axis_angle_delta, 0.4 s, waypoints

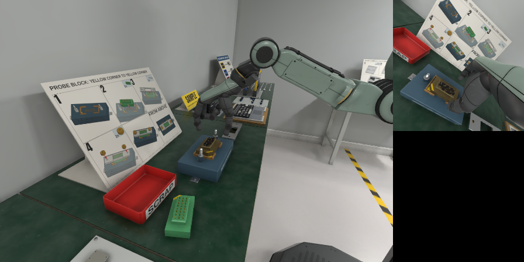R 520 216 110, 0 0 -100, 96 28 0, 47, tips 19 11 149, 19 101 150, 8 52 89, -13 49 80. Camera 206 703 353, 56 -72 -40, -78 -62 3

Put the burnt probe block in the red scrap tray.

position: -0.3 1.7 -1.2; rotation: 0.43 -0.25 0.87 0.6; thumb: 0.0 0.0 0.0; index: 0.0 0.0 0.0; middle: 0.0 0.0 0.0; ring: 0.0 0.0 0.0
